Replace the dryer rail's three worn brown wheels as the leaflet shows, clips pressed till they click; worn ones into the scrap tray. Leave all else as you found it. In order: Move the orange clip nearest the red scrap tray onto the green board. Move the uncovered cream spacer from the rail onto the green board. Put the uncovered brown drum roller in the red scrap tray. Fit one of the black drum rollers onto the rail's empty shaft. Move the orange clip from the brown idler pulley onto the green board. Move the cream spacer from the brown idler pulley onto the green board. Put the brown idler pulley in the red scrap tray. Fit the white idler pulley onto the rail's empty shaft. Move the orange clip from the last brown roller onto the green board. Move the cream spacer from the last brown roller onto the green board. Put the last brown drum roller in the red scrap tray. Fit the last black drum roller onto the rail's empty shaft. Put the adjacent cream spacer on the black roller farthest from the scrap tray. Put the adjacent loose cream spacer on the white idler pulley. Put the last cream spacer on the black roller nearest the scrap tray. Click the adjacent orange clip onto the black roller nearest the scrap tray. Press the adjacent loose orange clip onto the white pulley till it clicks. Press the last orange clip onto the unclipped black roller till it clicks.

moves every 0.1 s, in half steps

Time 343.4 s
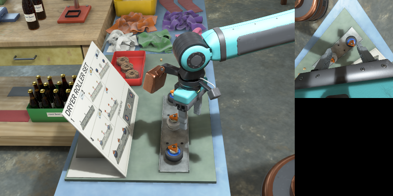C537 R517675448500600500440500420070

done
